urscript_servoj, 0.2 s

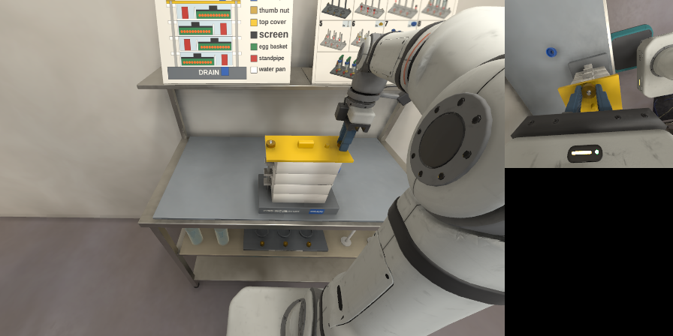R joints 14 -1 100 0 80 84, 452 -97 258, 0 1 -100, -99 15 0, 25. Torso joints 386. Base. Head 1 43. Camera 6 152 572, 73 2 -68, 2 -100 0
servoj([0.2471, -0.0107, 1.7513, 0.0059, 1.4021, 1.4742])
rq_move(196)
set_torso([0.386])
set_base([0.000, 0.000, 0.0000])
set_head([0.0250, 0.7521])

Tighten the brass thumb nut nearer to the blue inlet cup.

servoj([0.2482, -0.0069, 1.7451, 0.0039, 1.4104, 1.4820])
rq_move(255)
set_base([0.000, 0.000, -0.0001])
